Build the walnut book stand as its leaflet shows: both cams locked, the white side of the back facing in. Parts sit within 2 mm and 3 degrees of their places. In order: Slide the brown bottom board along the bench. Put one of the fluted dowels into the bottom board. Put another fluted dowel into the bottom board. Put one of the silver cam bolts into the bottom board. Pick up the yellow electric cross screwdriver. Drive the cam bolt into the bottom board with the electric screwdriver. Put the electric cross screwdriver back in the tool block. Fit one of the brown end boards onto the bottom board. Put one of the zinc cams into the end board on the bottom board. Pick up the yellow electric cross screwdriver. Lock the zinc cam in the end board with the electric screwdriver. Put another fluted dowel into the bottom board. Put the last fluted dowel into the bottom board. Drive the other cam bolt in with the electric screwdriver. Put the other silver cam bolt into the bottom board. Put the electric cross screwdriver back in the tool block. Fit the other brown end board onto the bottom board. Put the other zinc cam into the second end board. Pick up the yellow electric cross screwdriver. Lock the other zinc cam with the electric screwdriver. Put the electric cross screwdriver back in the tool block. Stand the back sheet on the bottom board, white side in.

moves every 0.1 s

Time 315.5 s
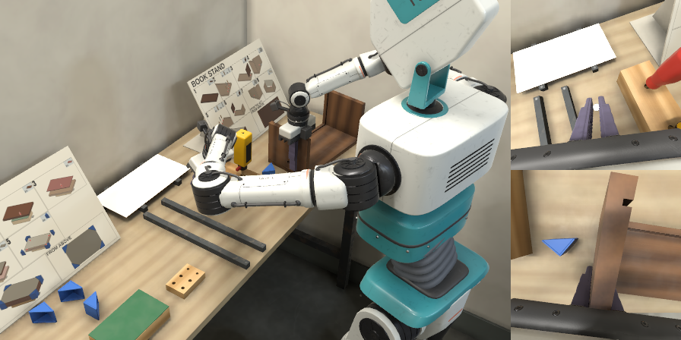C536 R530780635500600500566499575016e597680633 L452771600466587536573500569013e474700501

R502517500500499501500
R503517498497499498500
R504517497
R504517497496499497500
hold
hold
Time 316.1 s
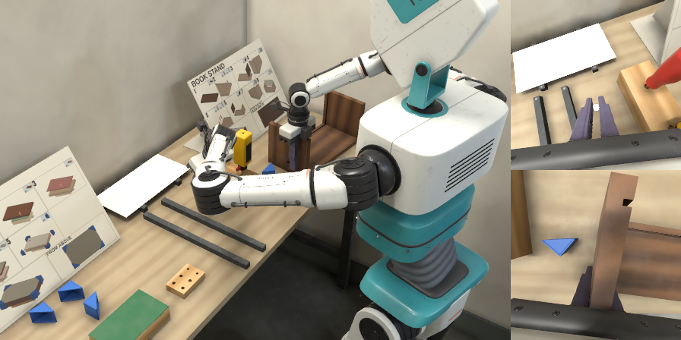C536 R530780635500600501566499575016e597681633 L452771600466587536573500569013e474700501

R502508499498500499500
R500501500500500500511
R499499500
hold
hold
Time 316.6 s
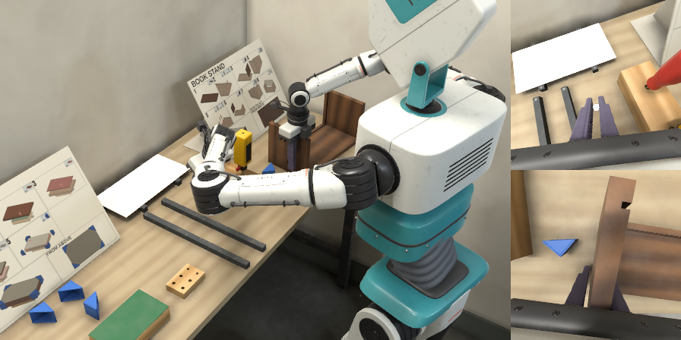C536 R529780635500600501566499575027e597680633 L452771600466587536573500569013e474700501

R500499500
R499490502
R497479503
R497475503e501485499
R497477503499500500500e502486499
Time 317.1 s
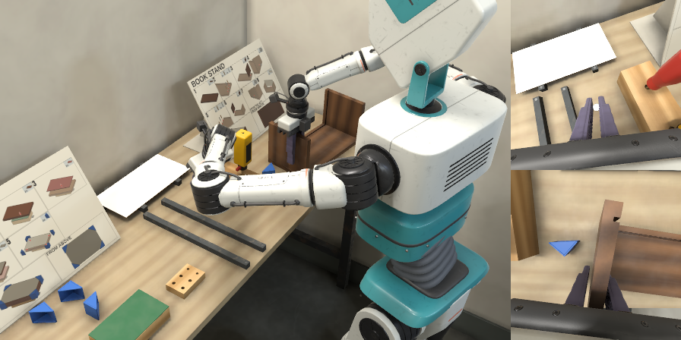C536 R528772636500600501566500575027e598676633 L452771600466587536573500569013e474700501

R498486501
hold
R500501500
R500501500500500500473
hold
hold
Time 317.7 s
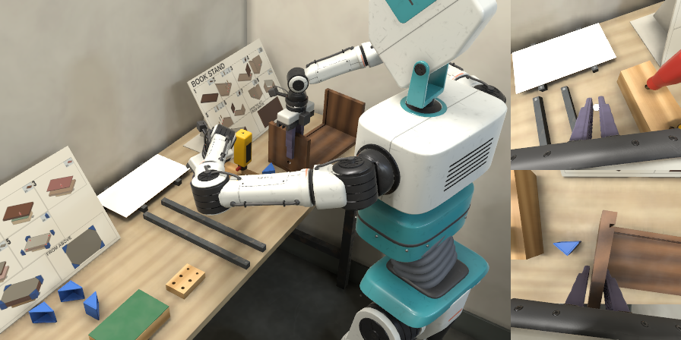C536 R528768636500600500566500575027e598674633 L452771600466587536573500569013e474700501

hold
hold
R500500500
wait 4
R500501500
hold
hold
R500494500 L510498498497517505500
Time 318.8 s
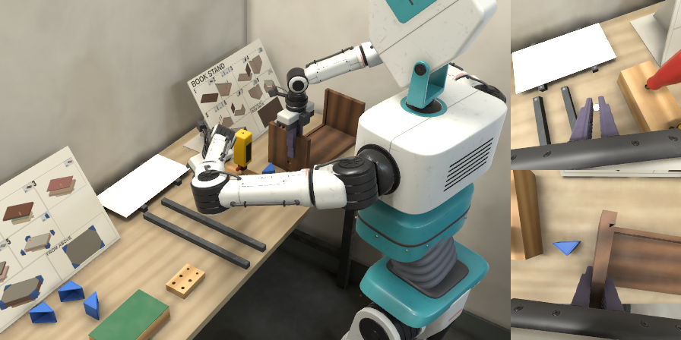C536 R528769636500600500566499575016e598674633 L452771600466587536573500569013e474700501

R500487500 L521495495494535511500
R500479500 L525493492494540513500
R500475500 L525493492494540514500
R501471502 L524493493495540515500
R503465501e499477494 L525493493496540516500e498489483
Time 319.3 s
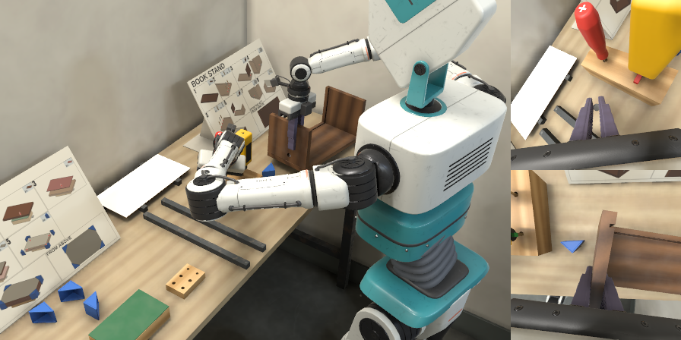C536 R528759636497600495566506575016e602670635 L465768597475584548596527504013e472696491

R509465496506498497500e504474495 L525493492497539517500e499488483
R516468492505496497500e511475498 L525493493498539518500e499490484
R523473488504495497500e516476500 L525493493499538519500e499492484
R527475486504494497500e519477501 L524493493500537521500e500493484
R529476484504493497500e520478500 L524493494502536523500e501494485
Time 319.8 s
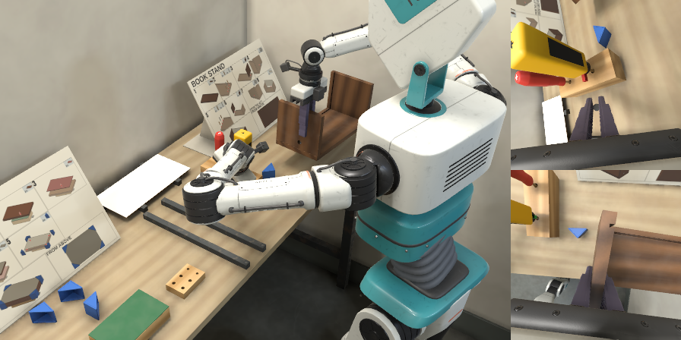C536 R537744631497600496561505579016e612659637 L478764593485579560559556442013e472691482

R527477485504493497500e518481499 L525493496503536525500
R517486491e508486497 L525493497504535525500
R506494498e498492496 L525493498504534525500
Re493495496 L525493500505534526500
L525493502505534526500
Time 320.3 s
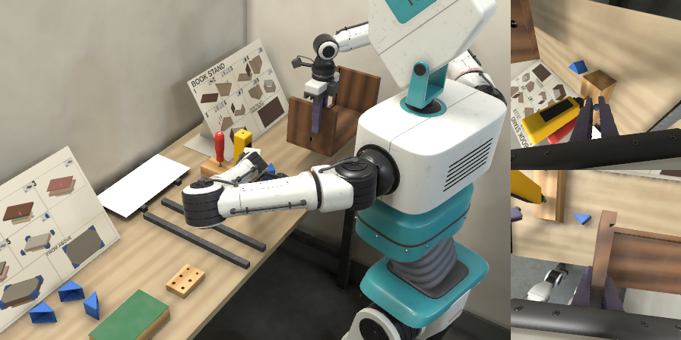C536 R544739627498600496556505583016e619656637 L492760592493569572482570431013e472689477

R501497501506500497500 L526493504505533526500
R501497501508500497500 L527493506506532527500
L527494509506532527500
R501496501506499497500 L527494513507532528500
L527494516508532528500
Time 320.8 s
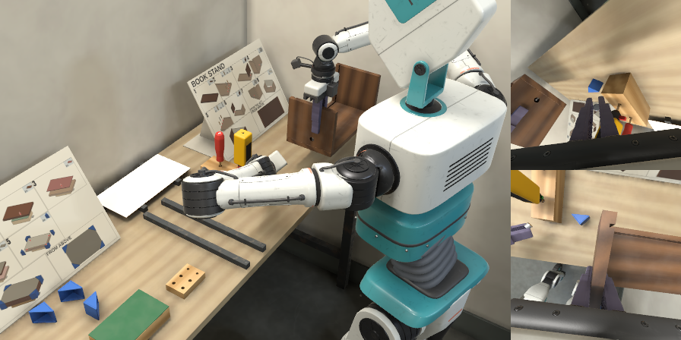C536 R544739627499600499555502583016e618655637 L506757597507561579417547471013e472686482

R500497501505500497500 L528494519509531528500
L528494522511529529500
L528494524513528530500
L528494525514527530500
L528494525515525530500
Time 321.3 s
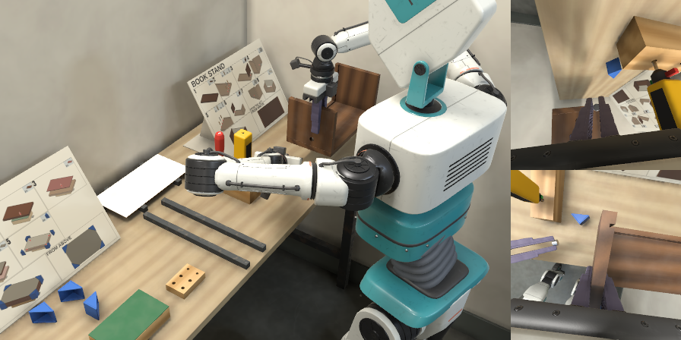C536 R544739627499600499555501583016e617655637 L522754610520552583404493528013e472684498

L528493525517524531500
L526493523517522529500
L516496513510513517500
R501496501506500497500 L505499504503504505500
hold
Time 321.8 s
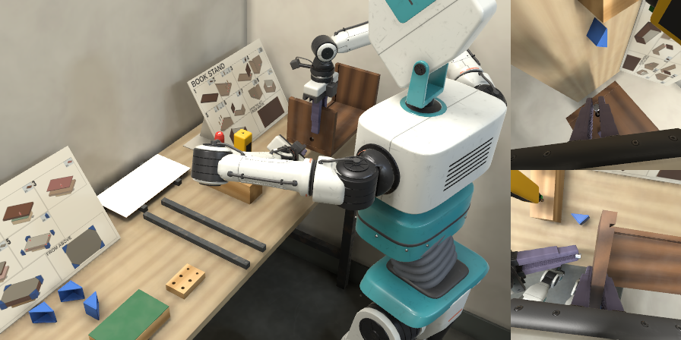C536 R544739627500600500555500583016e617654636 L532752620527543586428450548013e474687508

L499499499500500500500
R501497501
L500500499
hold
hold
R502496501
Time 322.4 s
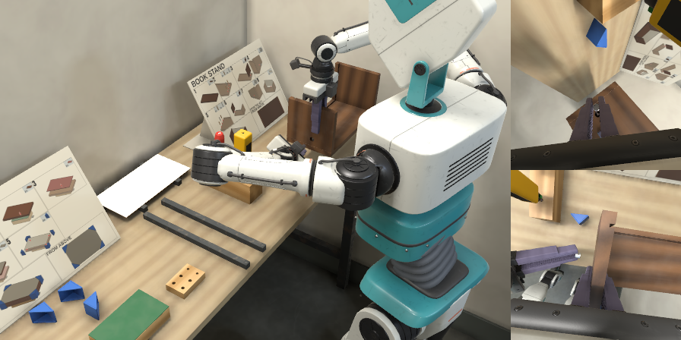C536 R544739627500600500555500583016e617654636 L532752619527543586428450548013e474687508

hold
hold
hold
L505497502
L510494505500500501500
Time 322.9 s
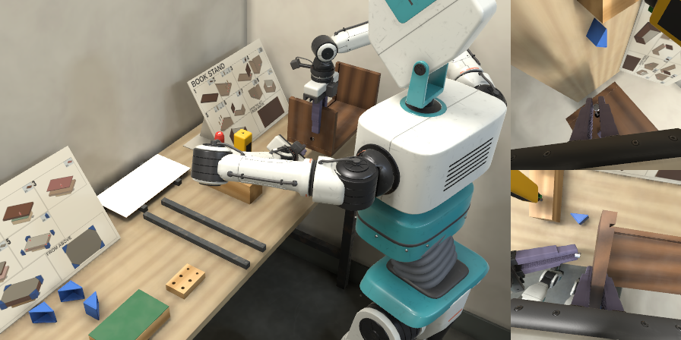C536 R545739627500600500555500583016e617654636 L532751620527543586428450548013e474686509

L512493506
L511494506
L508495507
L506498506
L504499503
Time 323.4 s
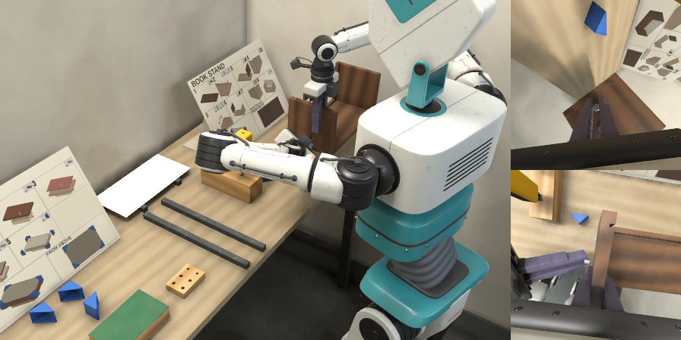C536 R545739627500600500555500583016e617654636 L537749624527544586428450548013e476683516

L501499501
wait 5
L500499499
hold
hold
hold
L502500501
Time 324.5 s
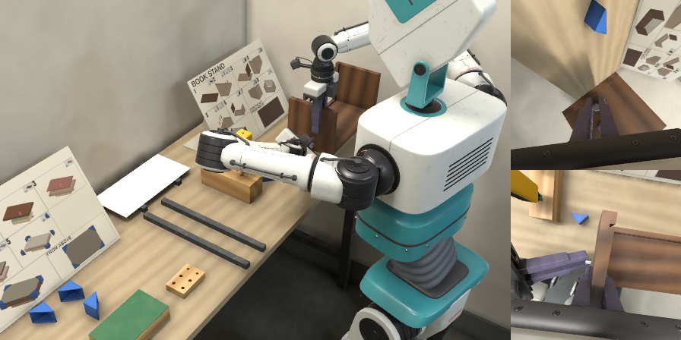C536 R545739627500600500555500583016e617654636 L538748624527544586428450548013e476683516

L503500502
L503500503
L503500504
L503500504
L503500503500499501500
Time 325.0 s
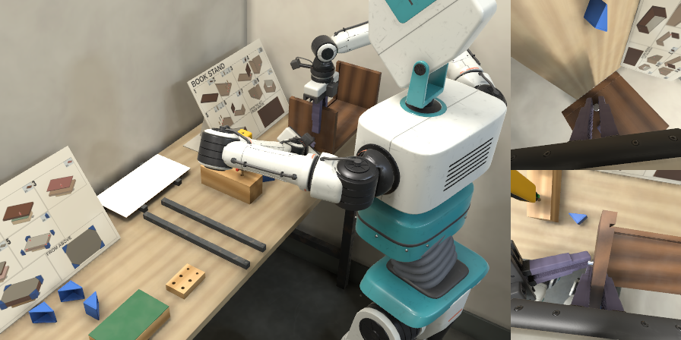C536 R545739628501600501556499583016e617654636 L539749626527544586428450548013e477683518

hold
R499496498503500499500 L502499502
hold
hold
hold
L500499499
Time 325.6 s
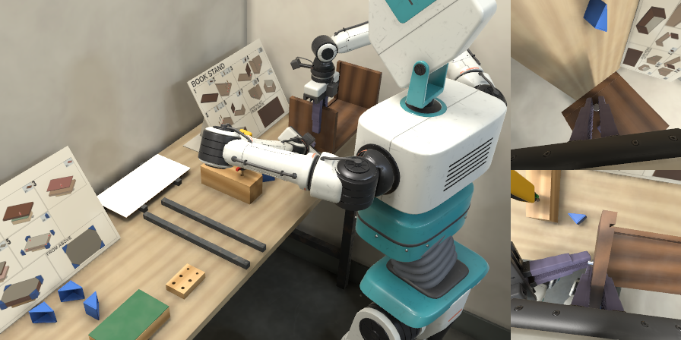C536 R545739628501600501556499583016e617654636 L539749626526544586428449548013e478682519

L499499498
L500499498
hold
L502499499
L502498499
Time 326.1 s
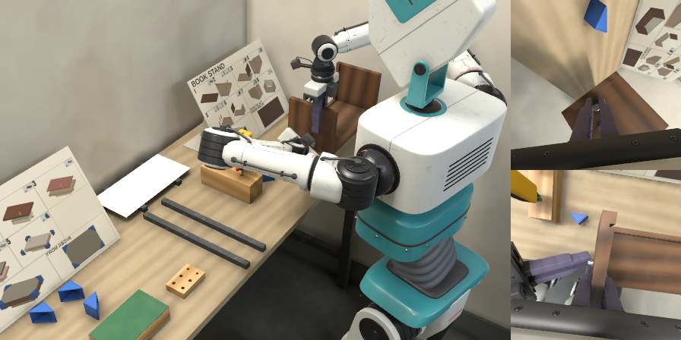C536 R545739627500600500556500583016e617654636 L539749625526544586428449547013e477683518

L501498500
L500498501
hold
L499499501
L499500501
